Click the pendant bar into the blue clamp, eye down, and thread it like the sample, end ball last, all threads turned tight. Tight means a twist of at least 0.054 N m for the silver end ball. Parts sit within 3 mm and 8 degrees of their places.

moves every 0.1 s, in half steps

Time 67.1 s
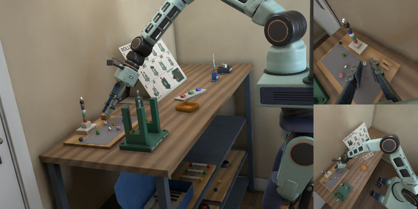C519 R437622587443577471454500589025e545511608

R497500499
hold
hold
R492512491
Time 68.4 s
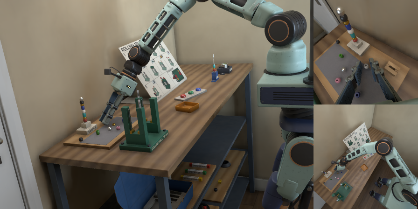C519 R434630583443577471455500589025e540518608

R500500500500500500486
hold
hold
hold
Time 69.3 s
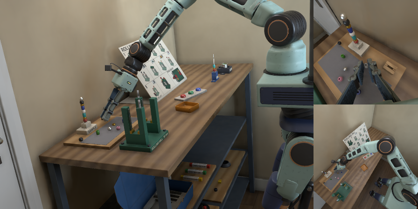C519 R435625584443577471455499589014e542513608

R545450535499508498500
R562462553499514498500
R572470565500518500500
R578472573500518500500
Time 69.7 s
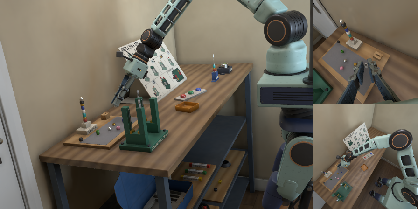C519 R448616595440577478464499593014e556502611

R578472573499518498500
R577472571499518498500
R580474572500520500500
R580474572500520500500
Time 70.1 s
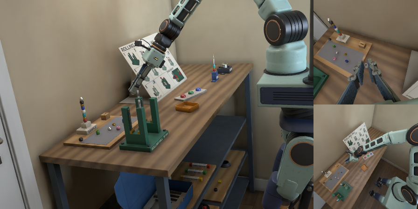C519 R466609611438577487479499598014e573495614

R577474571499518498500
R577474571499518498500e575478500
R578476570500520500500e574482499
R578478573500520500500
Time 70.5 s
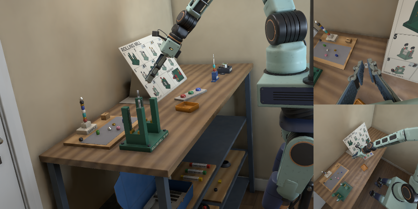C519 R483603627436577496493500600014e590489613

R578480573500518500500
R580482572500518500500
R581484574500520500500
R580484572500520500500
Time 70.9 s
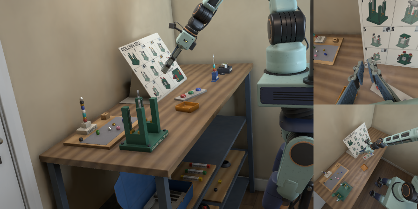C519 R498600641436577504506500600014e604486611

R582486575499520498500
R581488574499520498500
R579490575500520500500
R581492574500520500500
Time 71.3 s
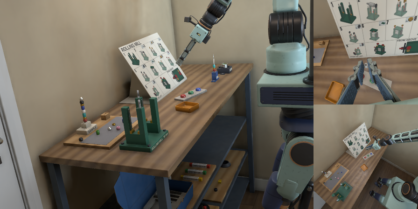C519 R518596660438577515523500597014e613484607

R582492575500520500500e536502493
R582494575502520499500e534504497
R581498574502518499500
R582498575502516499500
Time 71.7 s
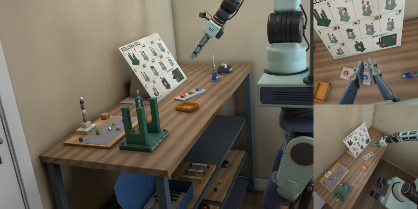C519 R536595676441577524537500593014e620485606

R582498575500514500500
R582498575500514500500
R580498576500516500500
R575500575502518499500
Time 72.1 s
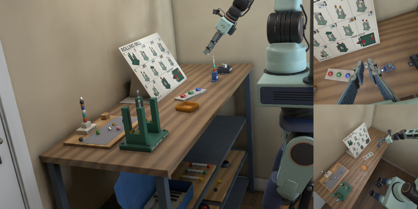C519 R554595693443577530547501588014e624488608

R569502574502520499500e511518517
R551506565500524500500e503514515
R532506551500526500500e491506511
R511504527502518499500
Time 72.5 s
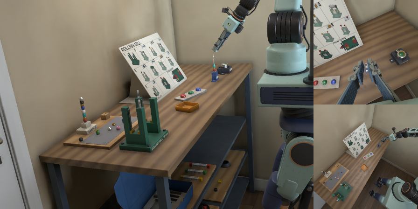C519 R566596707449577538561501579014e625491612

hold
R500500500
hold
R498500501
